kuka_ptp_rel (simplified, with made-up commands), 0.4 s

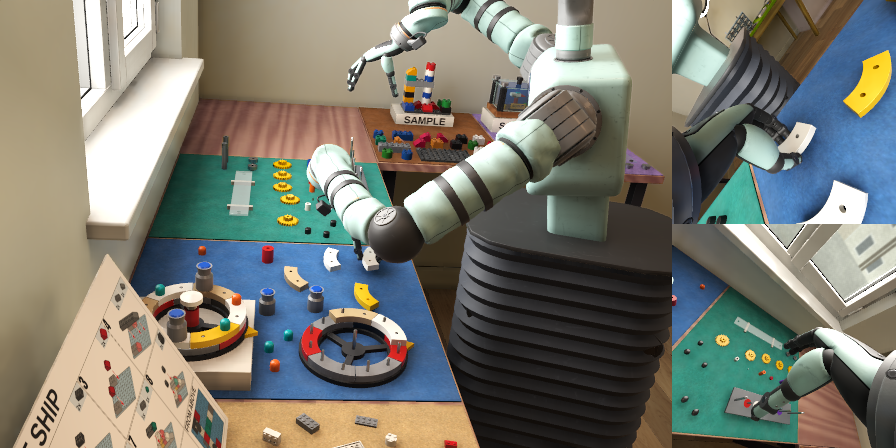R joints 110 65 -75 130 -138 103 -121, 447 -108 1056, 0 0 -100, 100 0 0, 81, tips 13 -10 103, 18 89 104, 3 90 105. L joints 51 38 -50 97 142 -136 -56, 370 141 780, 0 -1 -100, 99 17 0, 21, tips 13 -23 104, 18 -56 105, 3 -56 106. Torso joints 209. Base. Camera 162 1348 1428, 21 -88 -43, -96 -26 8

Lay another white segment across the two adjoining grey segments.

R: PTP_REL {A1 -0.10, A2 -0.09, A3 -0.08, A4 -0.02, A5 -0.10, A6 -0.05, A7 0.08}
L: PTP_REL {A1 -0.58, A2 9.83, A3 4.73, A4 8.32, A5 5.99, A6 3.65, A7 5.95}
L: GRIP(6.5)
